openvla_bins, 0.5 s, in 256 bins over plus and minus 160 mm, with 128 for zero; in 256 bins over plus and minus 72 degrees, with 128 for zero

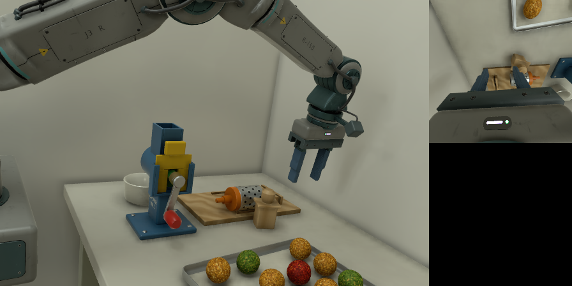R 194 68 852, -20 91 37, -86 3 -51, 54. Camera 374, 12 -96 -24

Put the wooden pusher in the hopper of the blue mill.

104 127 125 128 128 128 124
